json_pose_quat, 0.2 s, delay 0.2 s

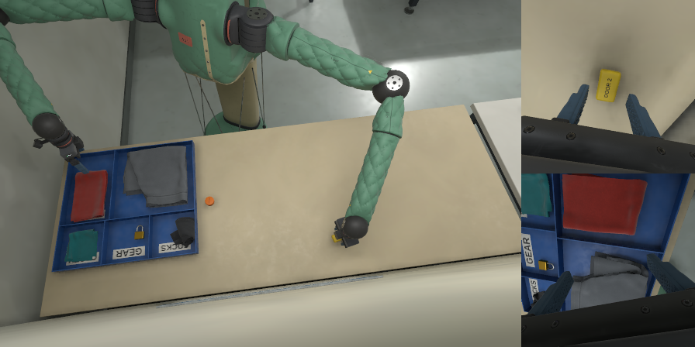R 742 -264 247, 15 2 -99, -67 -73 -11, 110. L 629 823 47, 0 0 -100, 78 62 0, 56. Base. Camera 917 597 1237, -34 -15 -93, -35 94 -2
{"right": {"position": [0.742, -0.264, 0.247], "rotation": [0.035, -0.929, 0.363, -0.065], "gripper": 0.110}, "left": {"position": [0.629, 0.823, 0.047], "rotation": [0.001, -0.433, -0.901, 0.001], "gripper": 0.056}, "base": [0.000, 0.000, 0.000]}

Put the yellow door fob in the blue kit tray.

{"right": {"rotation": [0.036, -0.929, 0.363, -0.065]}, "left": {"position": [0.626, 0.823, 0.019]}}
